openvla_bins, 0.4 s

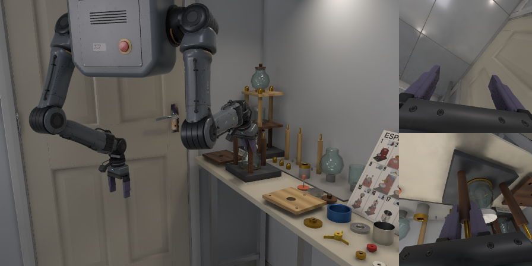R 217 63 1572, 32 75 58, -80 -12 59, 21. L -351 258 1638, 2 97 22, -73 -14 67, 94. Base. Camera 1357, -2 -97 -22

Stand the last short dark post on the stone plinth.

128 127 128 128 128 128 92 128 128 128 128 128 128 255 128 128 128
